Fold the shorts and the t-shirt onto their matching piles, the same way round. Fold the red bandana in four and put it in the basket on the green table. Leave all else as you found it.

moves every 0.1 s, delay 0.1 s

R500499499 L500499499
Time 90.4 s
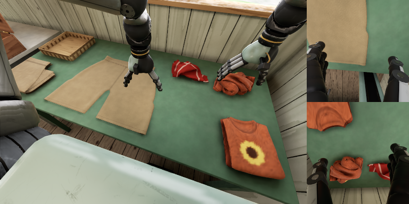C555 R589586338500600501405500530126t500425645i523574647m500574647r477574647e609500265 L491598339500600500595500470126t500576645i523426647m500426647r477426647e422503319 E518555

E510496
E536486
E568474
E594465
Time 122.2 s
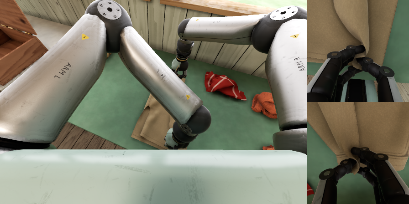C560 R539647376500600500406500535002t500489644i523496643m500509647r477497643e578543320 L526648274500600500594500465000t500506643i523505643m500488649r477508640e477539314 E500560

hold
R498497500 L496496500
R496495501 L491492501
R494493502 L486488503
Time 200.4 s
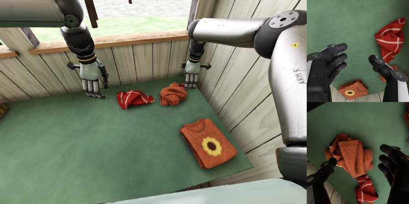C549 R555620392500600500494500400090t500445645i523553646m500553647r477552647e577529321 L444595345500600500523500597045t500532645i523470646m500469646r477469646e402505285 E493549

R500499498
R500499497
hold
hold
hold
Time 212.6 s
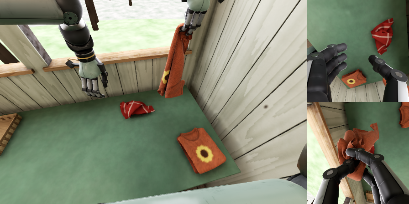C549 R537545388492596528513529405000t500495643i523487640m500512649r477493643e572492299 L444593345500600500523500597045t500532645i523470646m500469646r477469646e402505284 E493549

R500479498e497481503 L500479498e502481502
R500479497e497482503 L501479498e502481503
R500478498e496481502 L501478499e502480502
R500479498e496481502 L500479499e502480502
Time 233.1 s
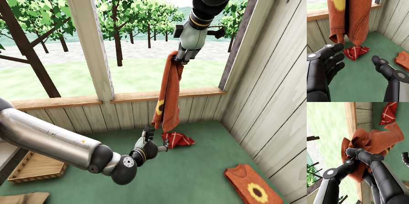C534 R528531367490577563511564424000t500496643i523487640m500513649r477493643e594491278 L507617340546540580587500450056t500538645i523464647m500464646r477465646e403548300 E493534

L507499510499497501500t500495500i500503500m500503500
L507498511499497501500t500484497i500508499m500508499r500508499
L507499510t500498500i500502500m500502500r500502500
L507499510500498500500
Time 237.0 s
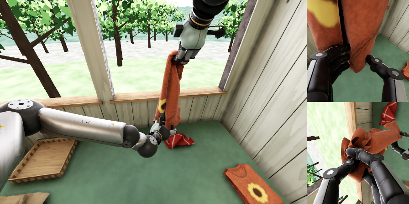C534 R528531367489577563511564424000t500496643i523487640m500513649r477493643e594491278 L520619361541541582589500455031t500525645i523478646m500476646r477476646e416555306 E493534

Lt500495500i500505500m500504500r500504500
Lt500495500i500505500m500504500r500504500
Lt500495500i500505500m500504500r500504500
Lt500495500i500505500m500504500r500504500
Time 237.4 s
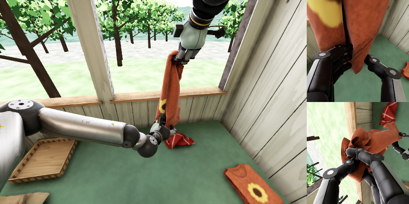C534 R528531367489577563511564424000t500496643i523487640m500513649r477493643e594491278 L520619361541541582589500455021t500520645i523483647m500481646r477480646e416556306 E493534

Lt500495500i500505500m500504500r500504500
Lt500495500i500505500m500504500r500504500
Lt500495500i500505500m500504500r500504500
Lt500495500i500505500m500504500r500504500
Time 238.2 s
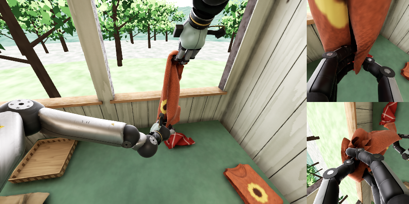C534 R528531367489577563511564424000t500496643i523487640m500513649r477493643e594491278 L520619361541540582590500455003t500510645i523494647m500489647r477489646e416556306 E493534

Lt500494500i500505500m500506500r500504501
Lt500493499m500507499r500505500
Lt500498499m500503499r500505500
Lr500506499
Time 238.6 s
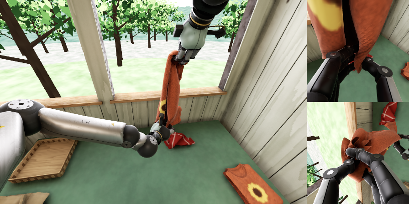C534 R528531367489577563511564424000t500496643i523487640m500513649r477493643e594491278 L520619361541540582590500455002t500509647i523498647m500489649r477494647e416556306 E493534

Lr500506500
Lt500489495i500504498m500508497r500502498
Lt500479489i500510495m500513494r500506496
Lt500470482i500514492m500518492r500510493
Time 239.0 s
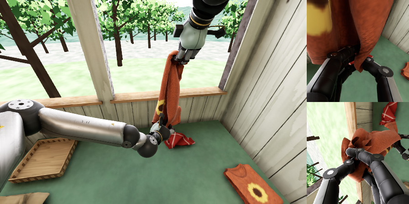C534 R528531367489577563511564424000t500496643i523487640m500513649r477493643e594491278 L520619361541540582590500455001t500508646i523500647m500489648r477499646e416556306 E493534

Lt500470481i500513493m500520491r500510494
Lr500507496
Lt500476484i500505497r500503499
hold
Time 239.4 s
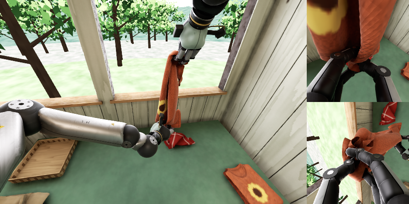C534 R528531367490577563511564424000t500496643i523487640m500513649r477493643e594491278 L520619361541540582590500455000t500500643i523510641m500484649r477507640e416556306 E493534

hold
Lt500480487m500527489
hold
hold
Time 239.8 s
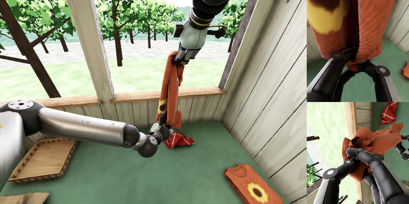C534 R528531367490577563511564424000t500496643i523487640m500513649r477493643e594491278 L520619361541540582590500455000t500498642i523511641m500482650r477508640e416556306 E493534

hold
hold
hold
hold
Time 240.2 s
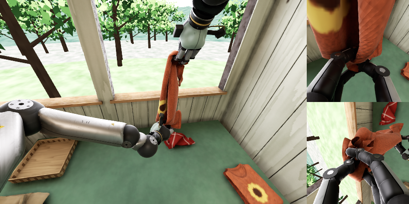C534 R528531367490577563511564424000t500496643i523487640m500513649r477493643e594491278 L520619361541541582590500455000t500498642i523511641m500482650r477508640e416556306 E493534

hold
hold
hold
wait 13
R500500498e499499499 L495497498498498499500
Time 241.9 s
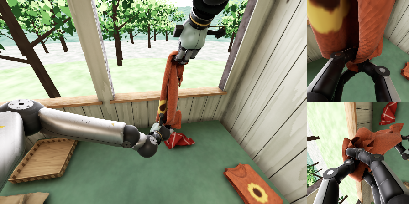C534 R528531367490577563511564424000t500496643i523487640m500513649r477493643e594491278 L520619361541540582590500455000t500498642i523511641m500482650r477508640e416556306 E493534

R502501497 L490496498496496497500
R503501496 L485494497495495495500
R503502497499500500500 L482492496494494494500i500502499e482511494
R504503497 L479490496492492492500
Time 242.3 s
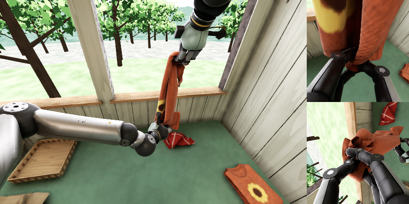C534 R529531366489577563511564424000t500496643i523487640m500513649r477493643e595490277 L516618361538543582591494460000t500498642i523512640m500482650r477508640e412557305 E493534

R505505497499501499500 L477490496491491491500
R505505496499501499500 L477490496491491492500
R504504496498500500500 L478490496491491492500
R505504496 L480489496491491492500
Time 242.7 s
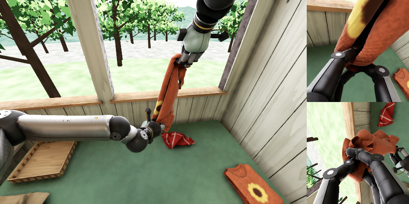C534 R531533366491578562511563423000t500496643i523487640m500513649r477493643e596491277 L508615360535548581594480471000t500497641i523513640m500482650r477508640e405562302 E493534

R505504496499500500500 L481489496490491492500
R504505496499500500500 L482488496490490492500
R503505496498500500500 L483488496491490492500
R503505496498500499500 L484488495491491492500
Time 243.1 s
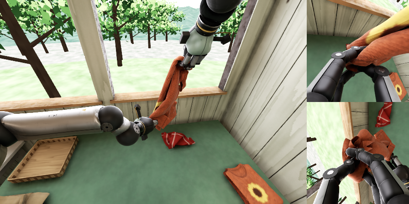C534 R533535365490579560511561421000t500496643i523487640m500513649r477493643e598492277 L499611358531555578593465488000t500496641i523513640m500481650r477508640e401560300 E493534

R503505496498500499500 L484488495491491491500
R502505496 L484487495491491491500
R503504496498500500500 L485486494490491492500
R503504496 L486487494490491492500e494486496
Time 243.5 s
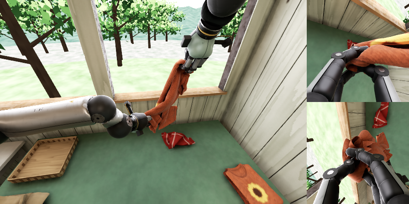C534 R535538364491581558511558420000t500496643i523487640m500513649r477493643e599493277 L492606357528561574588453506000t500496641i523513640m500481650r477508640e398557298 E493534

R503505496499500500500 L487487494491491492500e492479493
R503506496498500500500 L487487494491491492500e491476491
R503505495 L487486494491491491500e492477490
R502504496499500499500 L488485494491491491500e491482490
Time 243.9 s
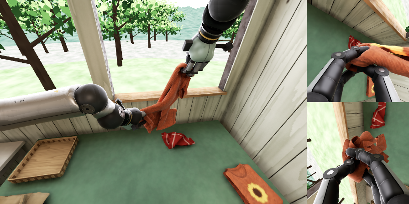C534 R536541363491582556511557418000t500496643i523487640m500513649r477493643e600494278 L486601355527568568580444524000t500496641i523513640m500481650r477508640e394548295 E493534

R501505495498500499500 L488486493491491492500e493484491
R501505495 L488485494490491492500e492483490
R501505496498500500500 L489484494490491491500e493486490
R501506496 L490484495491491491500
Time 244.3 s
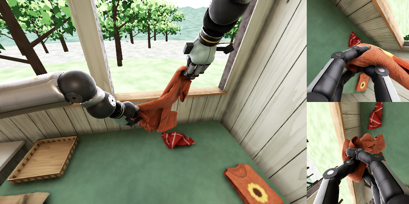C534 R537544361492584553512554417000t500496643i523487640m500513649r477493643e601495278 L480594352527574561565439545000t500496641i523513640m500481650r477508640e391540291 E493534

R501506495498500500500 L490485495491492492500
R501505495498500500500 L489484495491491492500e492490490
R500505495498500500500 L490484494491491492500e493485488
R500506495498500499500 L491483494491491492500e494488490
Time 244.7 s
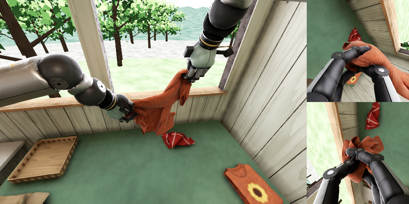C534 R538547360492586551512551415000t500496643i523487640m500513649r477493643e602495278 L476588350529579555550439562000t500495641i523513640m500481650r477508640e387536286 E493534

R501506495498500499500 L490483494491491491500e493489488
R501506495498500500500 L491483494491491491500e493489488
R500506495498500500500 L491483494491491492500e495492491
R500506495498500500500 L491481494491492492500e495495492
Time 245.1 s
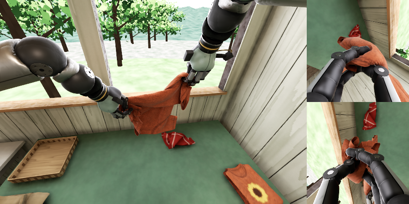C534 R538550359492587548512548413000t500496643i523487640m500513649r477493643e602496279 L472581348533581548532443575000t500495641i523513640m500481650r477508640e384530281 E493534

R501506495 L491481494491492491500e496497493
R501506495498500500500 L491481495490491491500e496493491
R500506495498500499500 L492481494490491491500e497489490
R501506495498500499500 L493481494491491492500e496492491
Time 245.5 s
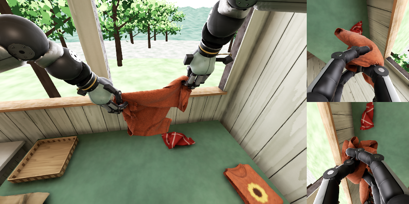C534 R538552357492588546512547412000t500496643i523487640m500513649r477493643e603497280 L469574347537583542517450585000t500495641i523513640m500481650r477508640e382528276 E493534

R501506495498500500500 L492481493491491492500
R501506495498500500500 L493480493491491491500
R501506495498500500500 L494479494491491491500e498494493
R501507495498500500500 L494479494491491492500e499490491
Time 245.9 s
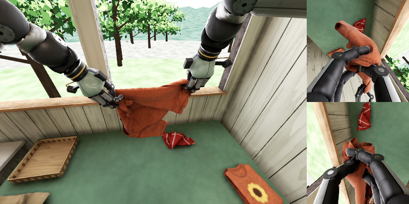C534 R538556356493590543513543411000t500496643i523487640m500513649r477493642e603497281 L465565344543583535497463593000t500495640i523513640m500481650r477508640e380525273 E493534

R501507495498500500500 L494479494491491492500e499492492
R501506495 L495482494492492492500e499496495
R501505495499501499500 L496484495493494493500e499495495
L497488496495496495500e500494496
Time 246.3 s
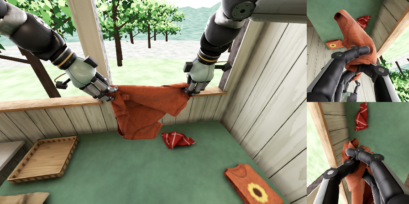C534 R539559354493591540513541410000t500496643i523487640m500513649r477493642e603498281 L462556342549582530481477595000t500495640i523513640m500481650r477508640e379522269 E493534

R500501498499500500500 L498492497497497497500e501495497
R500501498
hold
hold
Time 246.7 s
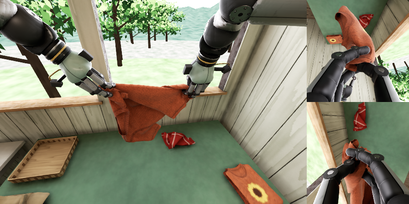C534 R539560354494592539513539409000t500496643i523487640m500513649r477493642e603498282 L462553341552581528475483595000t500495640i523513640m500481650r477508640e378520267 E493534

hold
L500499498
Rt500519488i500502501m500477490r500496498
Rt500503496i500518505m500492495r500512503
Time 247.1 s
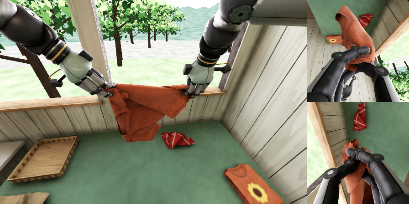C534 R539560354494592539513539409000t500496643i523487640m500513649r477493642e603498282 L462553341552581528475483595000t500495640i523513640m500481650r477508640e378520267 E493534

Rt500476502i500536508m500515498r500536506
Rt500466503i500548506m500529497r500547504
Rt500458502i500537503m500531498r500542501
Rt500471500m500521499r500523499
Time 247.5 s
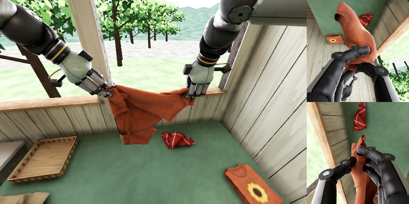C534 R539560354494592539513539409023t500483644i523515647m500523648r477519648e603498282 L462553341552581528475483595000t500495640i523513640m500481650r477508640e378520267 E493534

Rt500484499i500514499m500509499r500511499
Rm500502500
Rt500499500r500502500
hold
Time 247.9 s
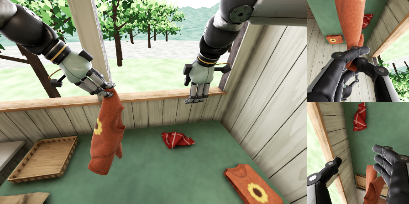C534 R539560354494592539513539409070t500455645i523540647m500543647r477542647e603498282 L462553341552581528475483595000t500495640i523513640m500481650r477508640e378520267 E493534

hold
hold
Ri500501500
hold
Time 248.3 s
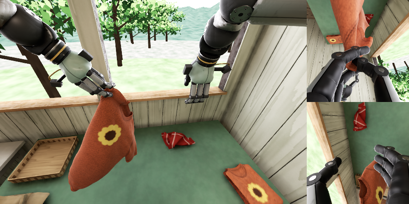C534 R539560354494592539513539409070t500456645i523542647m500543647r477543647e603498282 L462553341552581528475483595000t500495640i523513640m500481650r477508640e378520267 E493534

hold
hold
R501499498
R503497498498500500500
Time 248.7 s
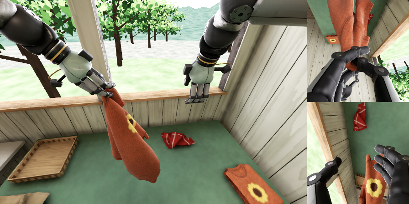C534 R539560354494592539513539409070t500456645i523543647m500543647r477543647e603498282 L462553341552581528475483595000t500495640i523513640m500481650r477508640e378520267 E493534

R505495499497500500500
R507494499495500499500
R509494498494500499500
R510495497495500499500e495494497
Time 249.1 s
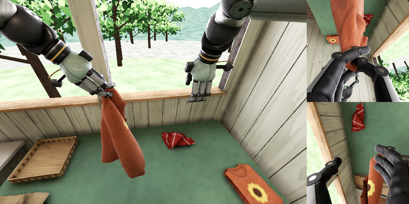C534 R540559353494594535513535407070t500456645i523543647m500543647r477543647e602498282 L462553341552581528475483595000t500495640i523513640m500481650r477508640e378520267 E493534

R512497497497500499500e498494494
R513499496498500500500e501496493
R512500496e504499494
R512501496e505501496
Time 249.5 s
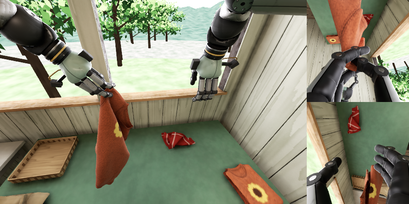C534 R545558353495595530513530406070t500456645i523543647m500543647r477543647e602496279 L462553341552581528475483595000t500495640i523513640m500481650r477508640e378521267 E493534

R513502497
R513503497
R512503497
R512504496
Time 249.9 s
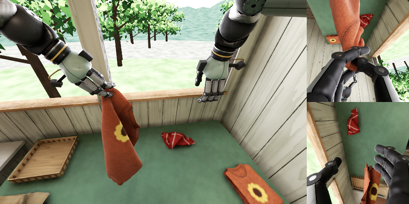C534 R550559352495596529513530405070t500456645i523543647m500543647r477543647e606497277 L462553341552581528475483595000t500495640i523513640m500481650r477508640e378520267 E493534

R511505495
R512506495
R512508496
R511508496
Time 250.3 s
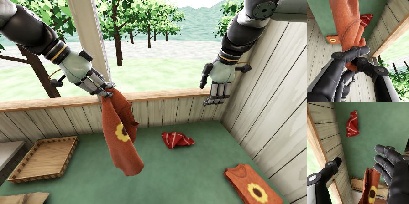C534 R556561351495596529513530405070t500456645i523543647m500543647r477543647e610500275 L462553341552581528475483595000t500495640i523513640m500481650r477508640e378520267 E493534

R508508496
R506506497
R504503497
hold
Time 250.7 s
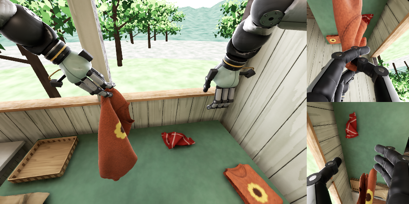C534 R559565350495596529513530405070t500456645i523543647m500543647r477543647e614502274 L462553341552581528475483595000t500495640i523513640m500481650r477508640e378520267 E493534

R500500498
hold
hold
hold
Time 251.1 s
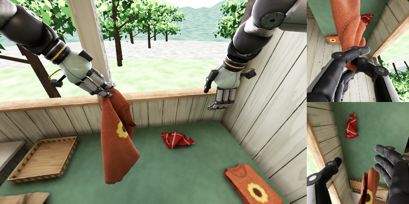C534 R560566350495596529513530405070t500456645i523543647m500543647r477543647e615503274 L462553341552581528475483595000t500495640i523513640m500481650r477508640e378520267 E493534

hold
hold
hold
hold
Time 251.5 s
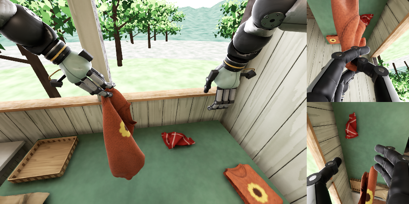C534 R560566350495596529513529405070t500456645i523543647m500543647r477543647e614503274 L462553341552581528475483595000t500495640i523513640m500481650r477508640e378520267 E493534

hold
hold
hold
hold
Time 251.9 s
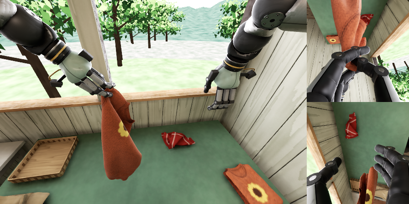C534 R560566350495596529513529405070t500456645i523543647m500543647r477543647e614503274 L462553341552581528475483595000t500495640i523513640m500481650r477508640e378520267 E493534

hold
hold
hold
hold
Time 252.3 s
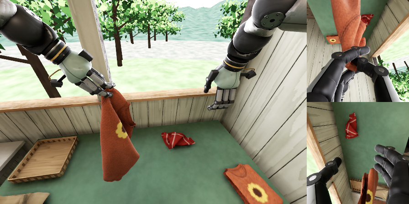C534 R560566350495596529513529405070t500456645i523543647m500543647r477543647e614503274 L462553341552581528475483595000t500495640i523513640m500481650r477508640e378520267 E493534

hold
hold
hold
hold
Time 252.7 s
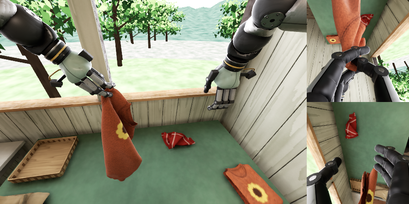C534 R560566350495596529513529405070t500456645i523543647m500543647r477543647e614503274 L462553341552581528475483595000t500495640i523513640m500481650r477508640e378520267 E493534

hold
hold
hold
hold
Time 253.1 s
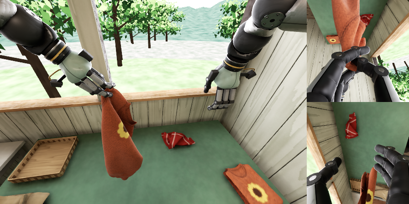C534 R560566350495596529513529405070t500456645i523543647m500543647r477543647e614503274 L462553341552581528475483595000t500495640i523513640m500481650r477508640e378520267 E493534

hold
hold
hold
hold
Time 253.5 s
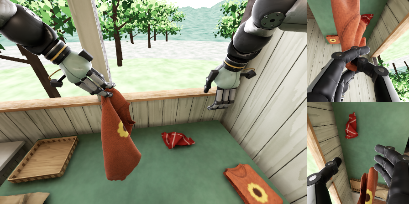C534 R560566350495596529513529405070t500456645i523543647m500543647r477543647e614503274 L462553341552581528475483595000t500495640i523513640m500481650r477508640e378520267 E493534

hold
hold
hold
hold
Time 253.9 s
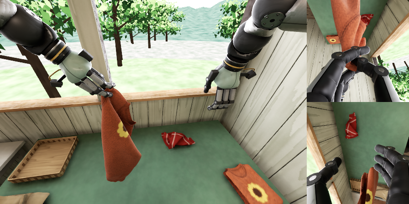C534 R560566350495596529513529405070t500456645i523543647m500543647r477543647e614503274 L462553341552581528475483595000t500495640i523513640m500481650r477508640e378520267 E493534

hold
hold
hold
hold
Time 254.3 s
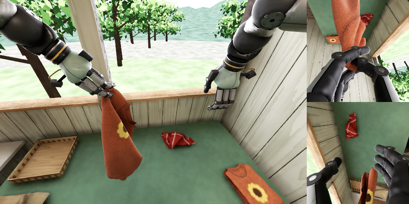C534 R560566350495596529513529405070t500456645i523543647m500543647r477543647e614503274 L462553341552581528475483595000t500495640i523513640m500480650r477508640e378520267 E493534

hold
hold
hold
hold
